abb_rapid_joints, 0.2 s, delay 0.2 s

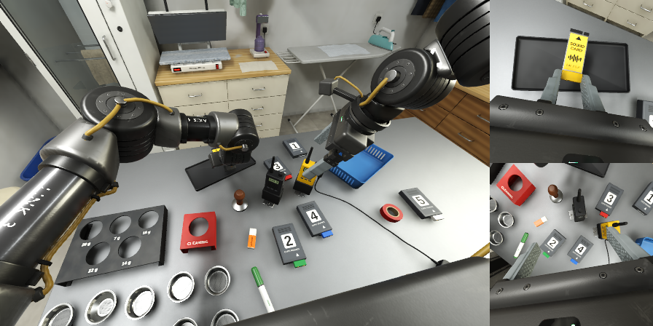R joints -20 138 33 143 -35 12 -52, 393 -241 1148, 27 29 -92, 79 -61 5, 110. L joints 95 -15 -114 74 -77 -26 11, 615 -32 942, 60 16 -78, 19 -98 -6, 33. Torso joints 760. Base. Head -12 47. Camera 128 -17 1455, 66 -14 -74, -21 -98 0
T_ROB_R: MoveAbsJ [-19.8,137.9,33.2,143.5,-35.3,11.9,-51.5], vmax, fine, tool0;
T_ROB_R: g_MoveTo 110.0;
T_ROB_L: MoveAbsJ [94.9,-15.2,-114.0,73.6,-77.4,-25.6,11.4], vmax, fine, tool0;
T_ROB_L: g_MoveTo 32.7;
Set_torso [760.3];
Set_base [0.0,0.0,0.0];
Set_head [-12.0,47.5];

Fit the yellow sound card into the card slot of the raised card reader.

T_ROB_R: MoveAbsJ [-20.0,138.1,33.2,143.5,-35.2,11.7,-51.5], vmax, fine, tool0;
T_ROB_L: MoveAbsJ [102.0,-11.4,-119.1,88.6,-72.1,-25.5,3.6], vmax, fine, tool0;
T_ROB_L: g_MoveTo 0.0;
Set_torso [761.2];
